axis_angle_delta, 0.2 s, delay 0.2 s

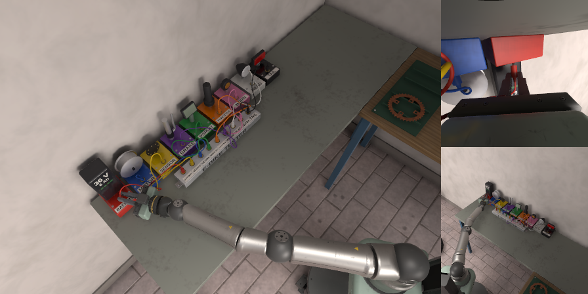R 999 -1 79, 100 -1 -4, 0 100 -1, 12. Camera 476 283 1117, 19 -47 -86, -96 -25 -7

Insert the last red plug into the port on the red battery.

position: 0.1 0.0 -0.2; rotation: 0.61 -0.17 0.77 0.1; gripper: 0.0
